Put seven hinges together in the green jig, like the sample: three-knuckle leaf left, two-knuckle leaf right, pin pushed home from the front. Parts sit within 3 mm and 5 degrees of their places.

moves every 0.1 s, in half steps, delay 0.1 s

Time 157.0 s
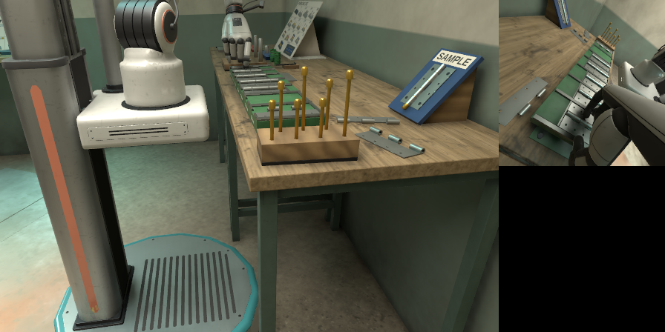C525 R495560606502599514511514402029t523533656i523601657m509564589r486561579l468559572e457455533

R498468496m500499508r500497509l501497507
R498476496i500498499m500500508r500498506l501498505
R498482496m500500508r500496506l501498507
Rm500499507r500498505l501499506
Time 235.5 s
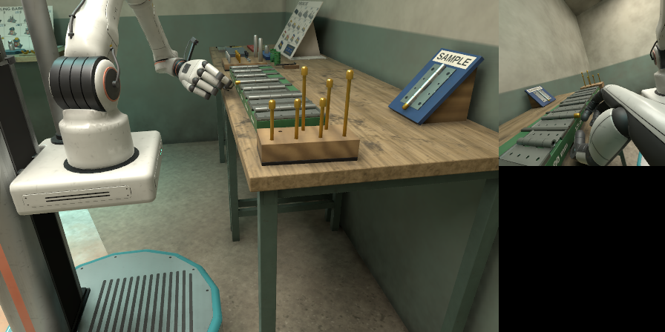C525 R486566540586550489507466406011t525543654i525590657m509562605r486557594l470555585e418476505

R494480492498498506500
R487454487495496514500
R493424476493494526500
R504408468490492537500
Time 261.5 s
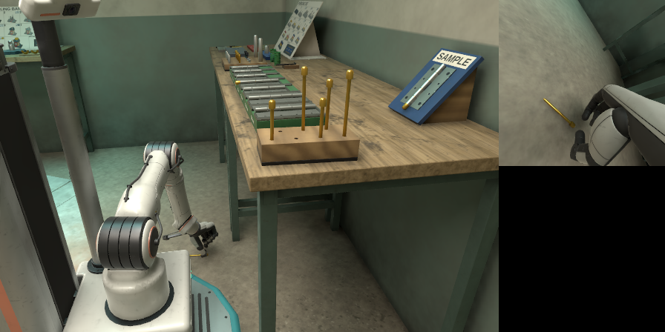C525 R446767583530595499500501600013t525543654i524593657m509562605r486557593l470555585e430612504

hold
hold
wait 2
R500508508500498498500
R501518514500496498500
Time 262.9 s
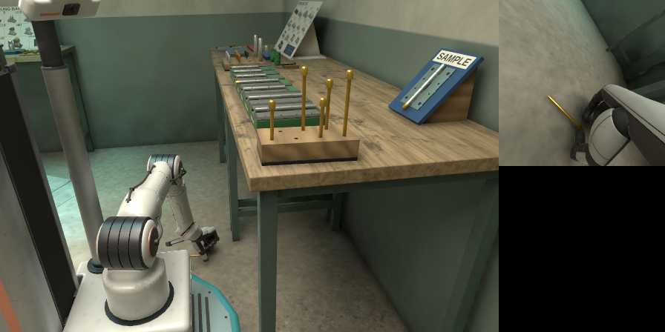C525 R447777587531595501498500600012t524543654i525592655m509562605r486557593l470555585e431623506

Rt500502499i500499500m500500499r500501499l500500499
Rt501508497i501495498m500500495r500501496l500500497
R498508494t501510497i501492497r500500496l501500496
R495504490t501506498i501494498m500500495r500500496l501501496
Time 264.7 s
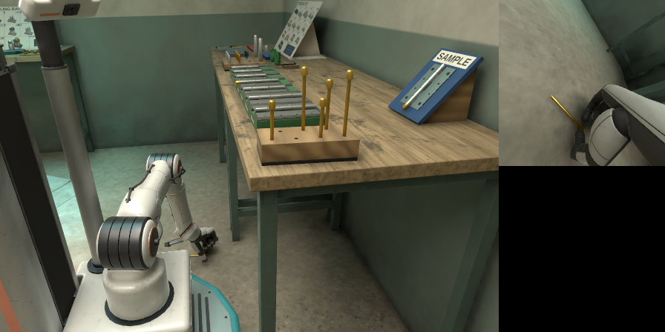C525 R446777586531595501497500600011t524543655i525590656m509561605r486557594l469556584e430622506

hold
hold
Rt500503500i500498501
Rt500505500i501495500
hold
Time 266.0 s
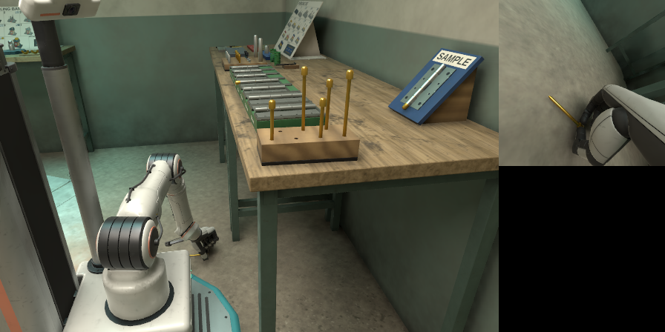C525 R446777587531595501497500600000t524552655i526580657m509561605r486557594l469556584e430623506

Rt500503498i500497498m500500496r500500496l501500497
Rl501501496
R500498496t500504498i500496498m500500495r500500496
R500492496t501504499m500500495r500500496l501501496
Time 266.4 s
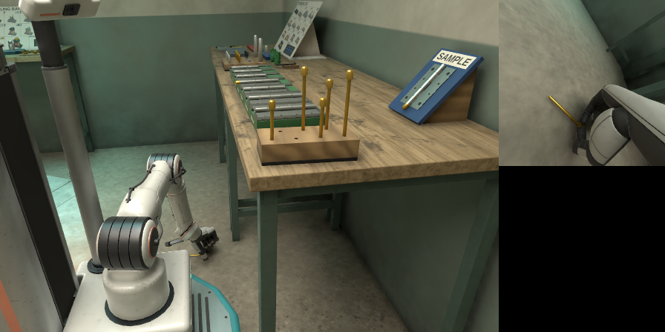C525 R446777586531595501497500600000t524552654i526580656m509562601r486557590l470556581e430623506

R500486500r500500496
R500480502t500503499i500498499m500500496r500501496l500501497
R498474500t500502499m500501497l500501498
R494466500m500501499r499502499l500500499
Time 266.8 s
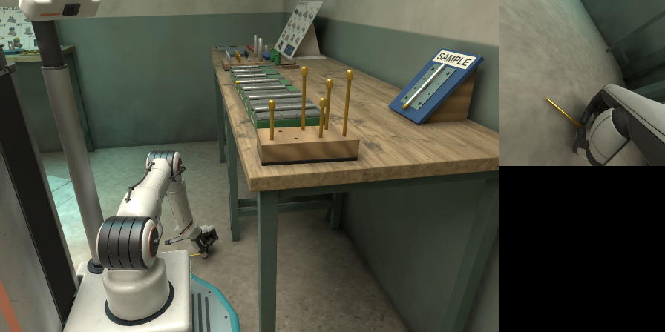C525 R446774586531595501497500600000t524552655i526579656m509562596r486557586l470558577e430620505

R490460501
R486458499m500500501l500499501
R480454497
R476454497
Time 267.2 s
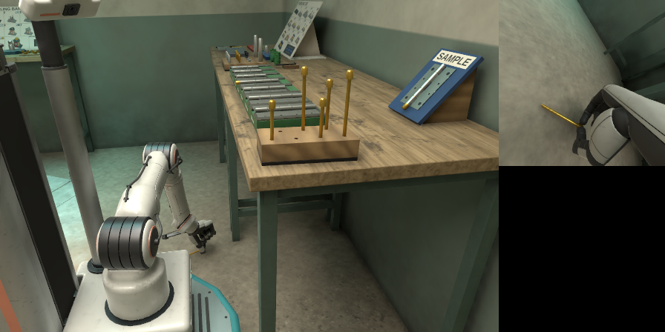C525 R443766586531595501497500600000t524552655i526579656m509562595r486559585l469557577e429613505

R470456500
R464460498t501503499
R460464496i501497499m500500499r500500499l501501499
R456466499t501504498m500500498r500501498l501501498
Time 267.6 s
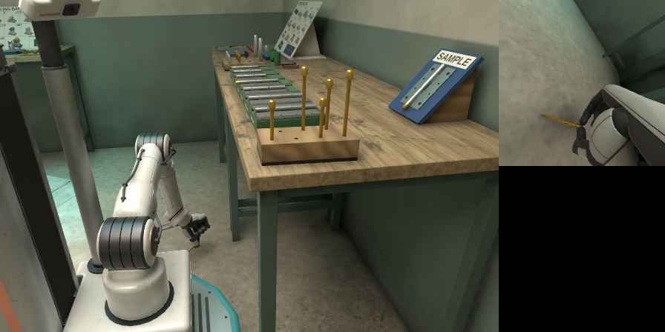C525 R436757586531595501497500600000t524552655i526579656m509562596r485559585l469557578e425604503

R454472499r500501497
R452480497i500496498m500501498l501501498
R454486497m500501498r500501498
R458490496
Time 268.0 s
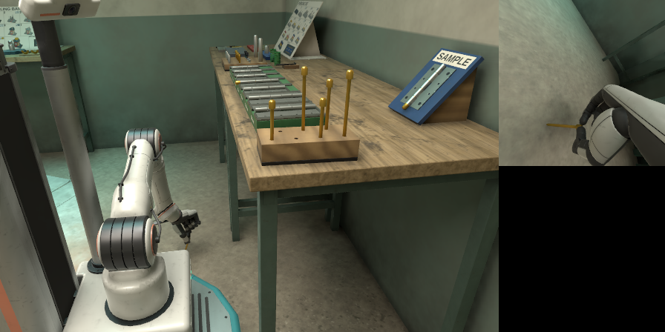C525 R426751585531595501497500600000t525552654i526579657m509563593r486560583l469558575e419600501

R468494498
R478498499
R488494499
R496490498t500503499i500497499
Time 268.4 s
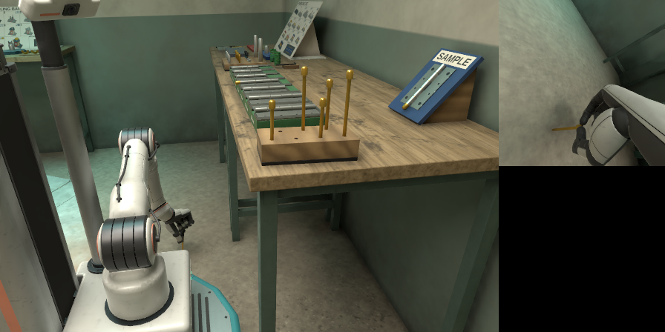C525 R420750585531595501497500600000t525552654i526579657m509563592r486560582l470559575e414599500

R500482500t500502499i500498499m500499502r500499501l500499501
R500480502m500499503r500499502l500499502
R500482502m500499503r500499503
R502488500m500500503l501499502
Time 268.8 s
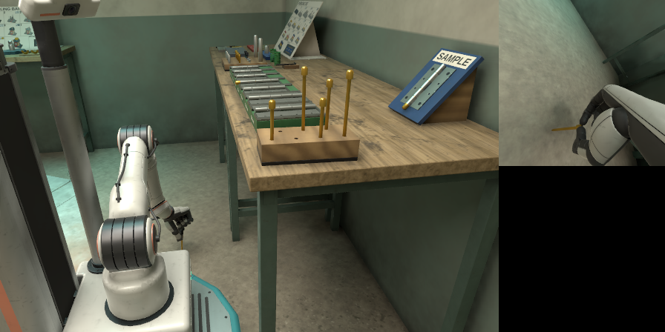C525 R419747585531595501497500600000t525552654i526579657m509562594r486559584l469558576e414596499

R502492500
hold
R500498498
hold
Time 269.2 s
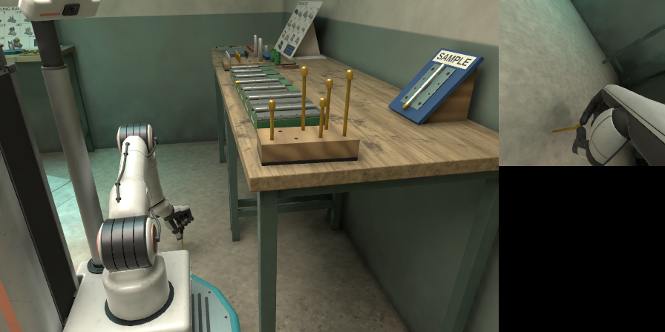C525 R419746585531595501497500600000t525552654i526579657m509562596r486559585l470557577e414595499

hold
R500498500
hold
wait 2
R502482492
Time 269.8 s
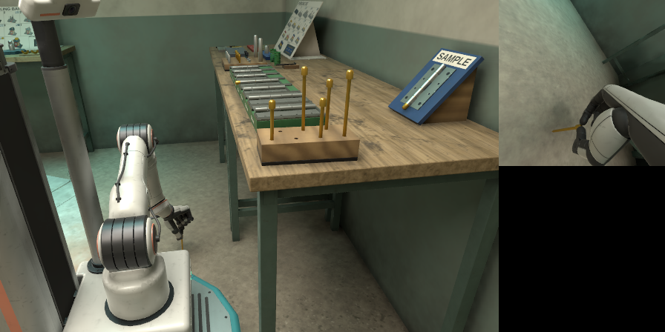C525 R419746585531595501497500600000t525552654i526579657m509562596r486559585l470557577e414595499

R501464486
R501450478
R502446470
R502440466500502500500
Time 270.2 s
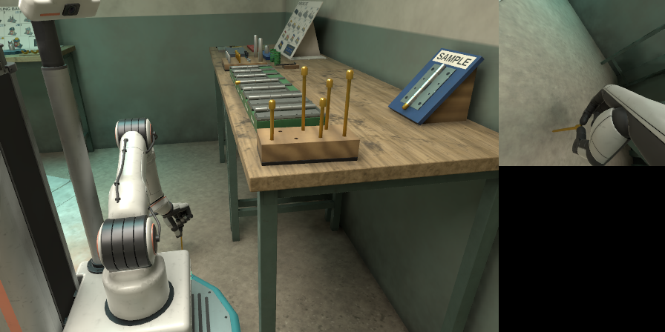C525 R419740582531595501497500600000t525552654i526579657m509562596r486559585l470557577e414589496

R504434460
R503432456i500497499
R503430456t500503499m500500499
R504432458496502500500m500500498r500500499l500501499
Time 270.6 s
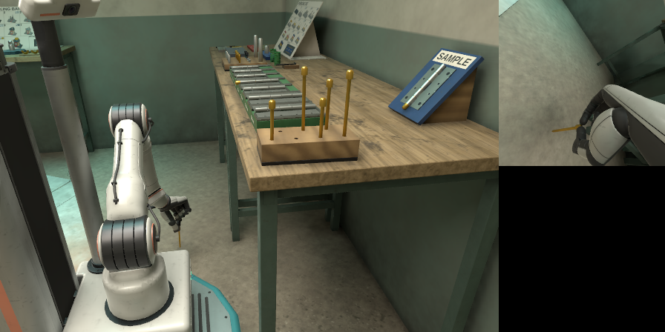C525 R420726574531595502498499600000t525552654i526579657m509562596r486559585l470557577e415575488

R503430456t500504499i501496498m500501497r500501498l500501498
R503432456r500501497
R503432454498502498500m500501498l500501498
R503436456r499501498
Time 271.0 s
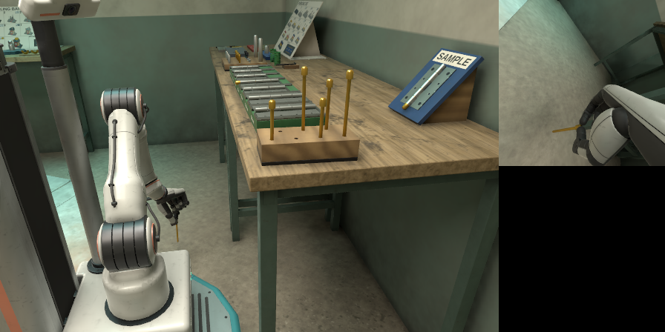C525 R420711565530595501498499600000t524552655i526579657m509563593r486560584l469558576e416562476

R504442462
R504452468
R502460472
R501470478498502500500
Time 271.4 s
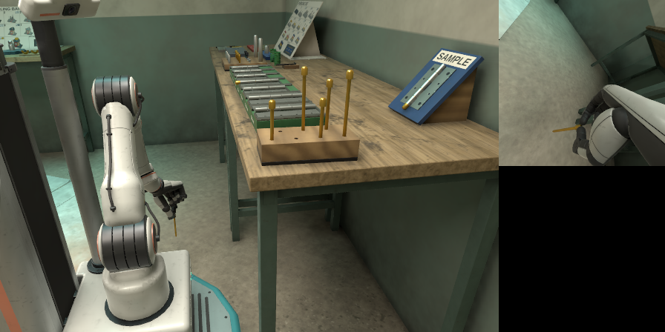C525 R421699557531595501499499600000t524552655i526579657m509563592r485560582l469559574e418552464

R501476482
R501488490
Rt500503498i500497498
Ri500497499m500499502r500499502l501499501
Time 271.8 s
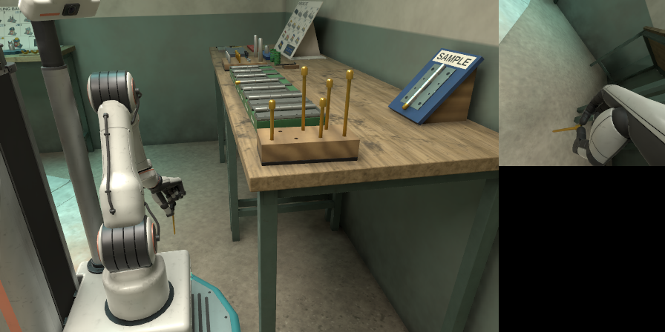C525 R421694553531595501500499600000t524552655i526579657m509563592r485560582l469559574e419549458

R502498500m500499503l501499502
Rt501503499m500499503r500499503
Rm500500502l501499502
hold
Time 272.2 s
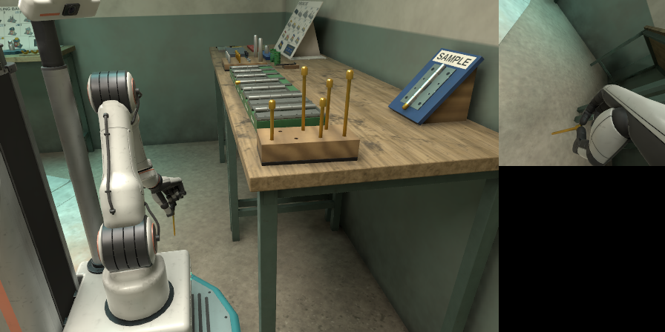C525 R421694553531595500500500600000t524552654i526579657m509562595r485559584l469558576e419549459

hold
hold
hold
hold
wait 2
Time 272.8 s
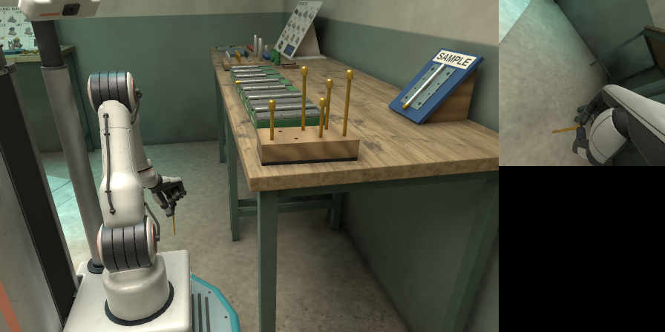C525 R421694553531595500500500600000t525552655i526579657m509562596r486559585l470557577e419549459

R500494500
R500488500e500490500
R500480500e500480502
R500474498e500474504
R500468498e500468502
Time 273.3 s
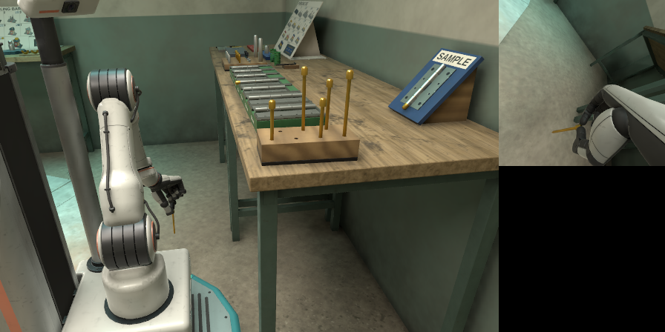C525 R421691553531595500500500600000t525552655i526579657m509562596r486559585l470557577e419547458

R500460500e500462500
R500452500e502458498
R500448500e502456494
R500450498e502456496
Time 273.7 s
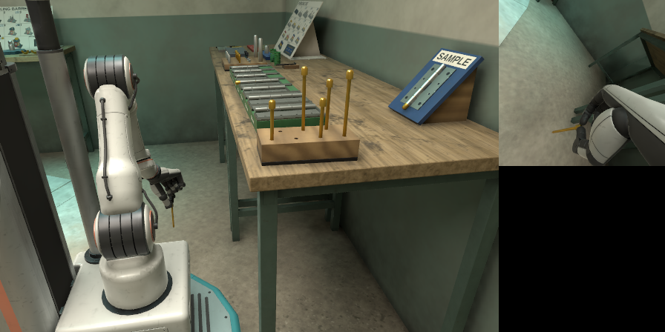C525 R421683553531595500500500600000t525552655i526579657m509562596r486559585l470557577e419539458

R500452500e502456498
R502458498e500460502
R502458500e500460502
R500458500e500460502
